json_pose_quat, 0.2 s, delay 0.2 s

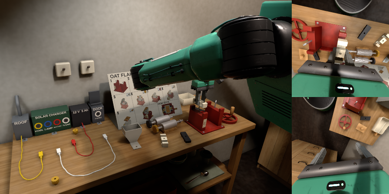R 579 -305 1192, 0 0 -100, 76 65 0, 100. L 546 5 1005, -1 0 -100, -17 99 0, 27. Base. Camera -281 598 1447, 86 -31 -40, -32 -95 3
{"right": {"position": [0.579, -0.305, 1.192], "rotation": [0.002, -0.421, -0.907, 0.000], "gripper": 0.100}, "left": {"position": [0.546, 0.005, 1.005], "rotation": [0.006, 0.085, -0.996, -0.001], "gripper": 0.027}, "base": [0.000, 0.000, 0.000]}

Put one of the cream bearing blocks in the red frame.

{"right": {"position": [0.579, -0.305, 1.193], "rotation": [0.002, -0.420, -0.908, 0.001]}, "left": {"position": [0.546, 0.005, 0.992], "rotation": [0.005, 0.085, -0.996, -0.001], "gripper": 0.017}}
